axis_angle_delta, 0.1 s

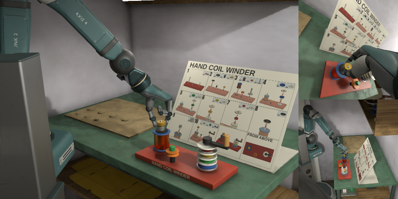R 238 -355 116, 2 1 -100, 39 -92 0, 10, tips 10 32 124, 17 69 126, 6 45 69. Base. Camera -767 -462 495, 95 13 -29, 13 -99 -4

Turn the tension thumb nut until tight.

position: -0.3 -0.1 0.0; rotation: 0.15 0.15 -0.98 0.4; gripper: 0.0; thumb: 0.7 0.4 -0.2; index: -0.2 -0.2 -0.2; middle: 0.0 0.0 0.0
